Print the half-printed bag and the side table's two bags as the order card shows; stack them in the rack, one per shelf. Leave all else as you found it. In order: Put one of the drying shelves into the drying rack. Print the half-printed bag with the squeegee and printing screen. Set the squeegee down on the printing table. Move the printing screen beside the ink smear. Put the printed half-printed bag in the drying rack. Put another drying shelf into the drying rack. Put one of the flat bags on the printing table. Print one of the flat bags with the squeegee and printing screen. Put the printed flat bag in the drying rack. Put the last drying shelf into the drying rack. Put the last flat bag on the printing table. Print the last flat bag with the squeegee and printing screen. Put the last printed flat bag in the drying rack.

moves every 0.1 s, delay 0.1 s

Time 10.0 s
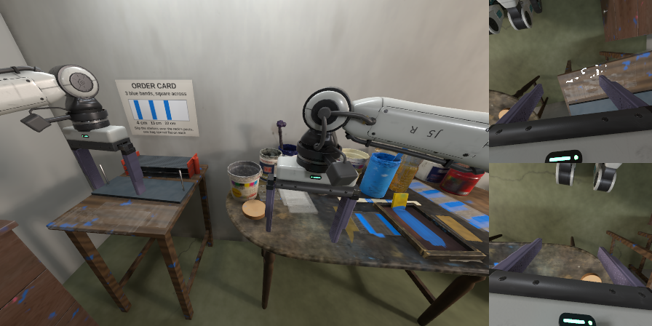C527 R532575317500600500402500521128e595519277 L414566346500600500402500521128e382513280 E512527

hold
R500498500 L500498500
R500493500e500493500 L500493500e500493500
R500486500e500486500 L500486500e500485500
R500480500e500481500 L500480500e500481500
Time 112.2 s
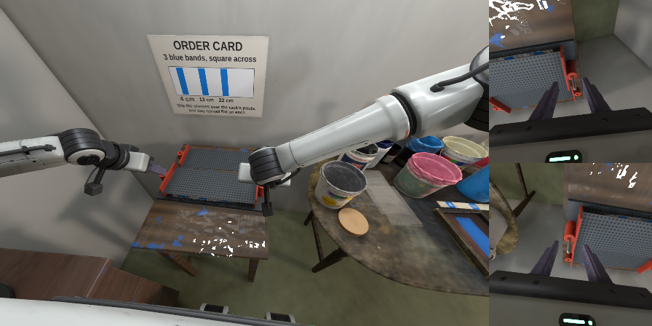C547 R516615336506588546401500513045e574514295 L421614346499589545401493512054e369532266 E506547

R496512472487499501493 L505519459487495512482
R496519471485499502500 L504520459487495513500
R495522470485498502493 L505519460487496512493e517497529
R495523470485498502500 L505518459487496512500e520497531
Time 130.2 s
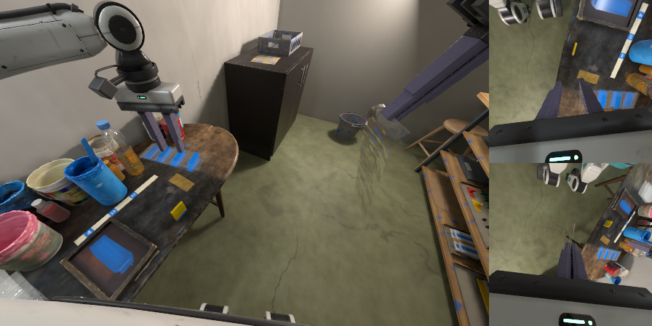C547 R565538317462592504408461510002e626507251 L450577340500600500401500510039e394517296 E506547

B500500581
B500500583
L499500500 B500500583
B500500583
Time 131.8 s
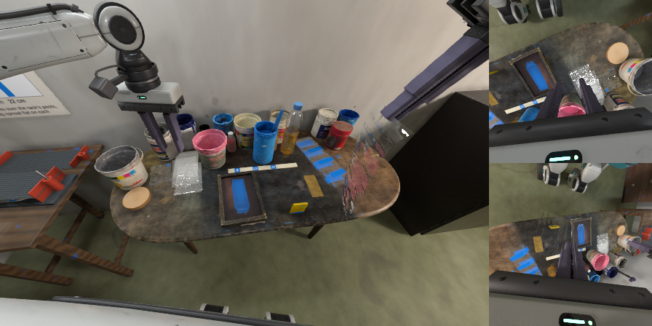C547 R565538317462592504408461510002e625507252 L450577340500600500401500510039e394517295 E506547

R501500499 B500500542
B500500536
L501500500 B500500530
B500500524
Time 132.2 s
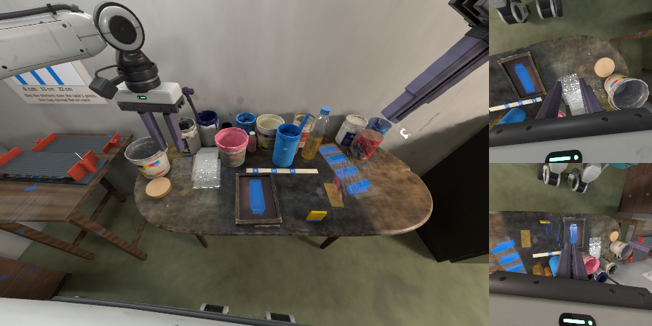C547 R565538317462592504408461510002e625507254 L450577340500600500401500510039e392517293 E506547

B500500517
R501500500 L501500501 B500500511
B500500506
hold
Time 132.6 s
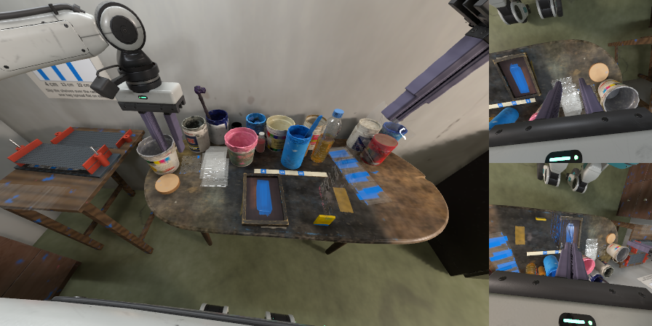C547 R565538317462592504408461510002e625507254 L451577340500600500401500510039e393517293 E506547

hold
hold
hold
hold
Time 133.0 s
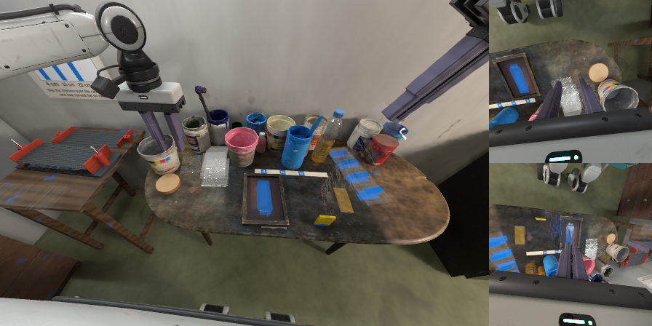C547 R565538317461592504408461510002e625507254 L451577340500600500401500510039e392517293 E506547

hold
hold
hold
L508506495497493498500
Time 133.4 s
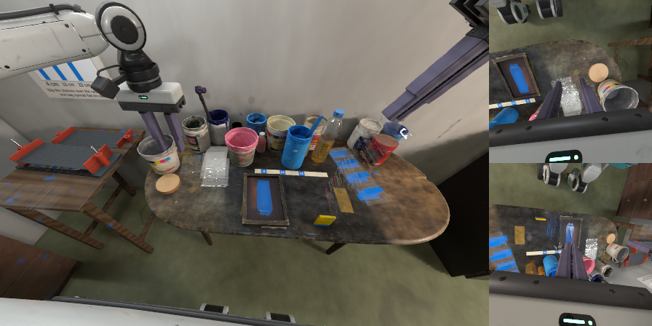C547 R565538317461592504408461510002e625507254 L451577340500600500401500510039e392517293 E506547

L517513491495487495500
L521515490494485494500
L521515489494484494500
L521515489494484494500
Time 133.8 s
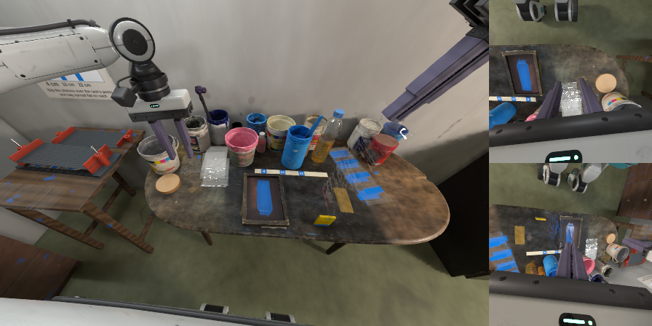C547 R565538317461592504408461510002e625507254 L458582336507599493401507491039e393519295 E506547

L520515489493484494500
L520514489493484494500
L521514490494484494500
L521514490494484494500e500506501
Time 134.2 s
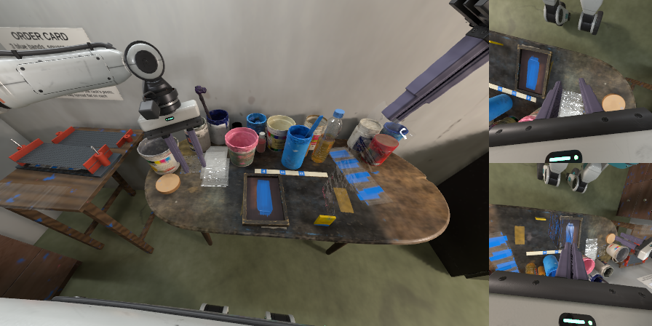C547 R565538317461592504408461510002e625507254 L468590331520597486408513463039e394524296 E506547

L520514490494484494500
L520514490494484494500
L521515491493484494500
L521514491493484494500
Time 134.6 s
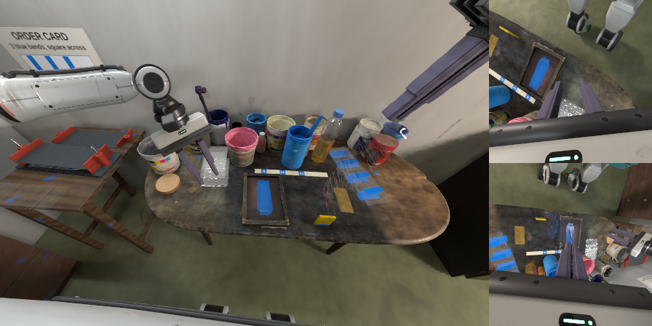C547 R565538317461592504408461510002e625507254 L477596327532593483422516440039e394528296 E506547

L521514490494485494500
L520514491494485494500
L520514491494484494500
L521514491494484494500
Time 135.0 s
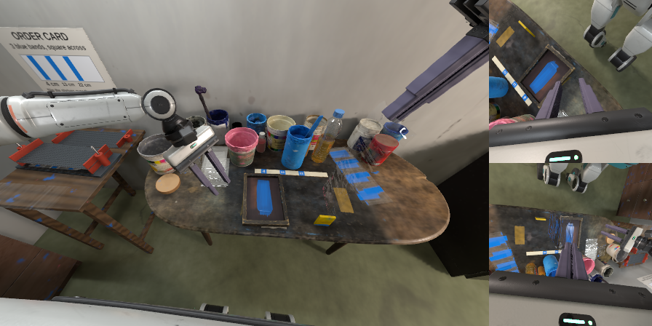C547 R565538317461592504408461510002e625507254 L487603322544588483440515421039e393532296 E506547

L521514491494484494500e498506498
L520514492494484494500
L520513492494484494500
L520514492494484495500
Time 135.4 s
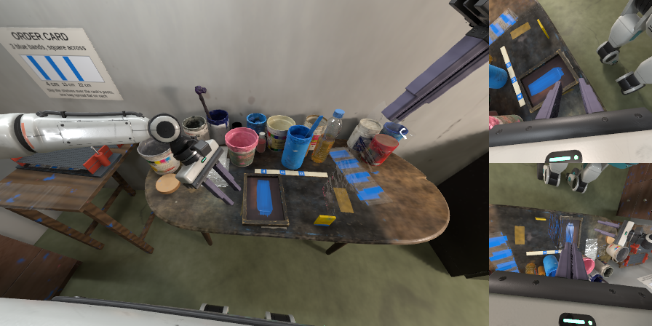C547 R565538317461592504408461510002e625507254 L495608319554583487460512409039e392535296 E506547

L520515493494484495500
L520518492494484494500
L520522492494485494500
L517530493494487495500
